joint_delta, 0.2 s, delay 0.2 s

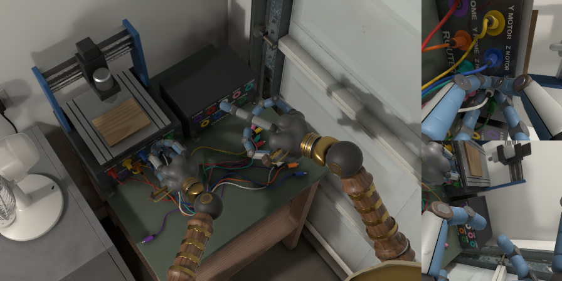R joints 91 19 -80 134 35 -65 55, 695 -303 1170, 91 25 -35, 39 -80 45, 32, tips 0 -26 162, 146 0 158, 0 26 163, -146 0 158. L joints -1 38 -64 61 -44 -53 -45, 902 -115 919, 97 0 -25, 18 71 68, 8, tips 0 11 178, 12 0 178, 0 -17 178, -15 0 178. Torso joints 450. Base. Camera 158 167 2301, 42 -27 -87, -58 -81 -3

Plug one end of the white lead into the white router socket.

R493504504494500503502500t500500500i500500500m500500500r500500500 L472527518450529510504492t500480486i471500479m500531479r531500479 B500500500
